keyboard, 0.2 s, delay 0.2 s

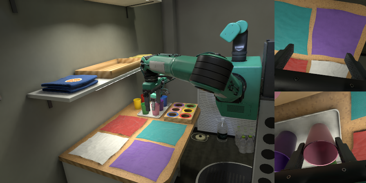R 84 533 1284, -15 99 8, -51 0 -86, 63. L 48 342 862, 0 100 0, -51 0 -86, 110. Base. Camera 601, -3 30 95, 100 10 0

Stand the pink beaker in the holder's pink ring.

R> d8 r18 s3 x3
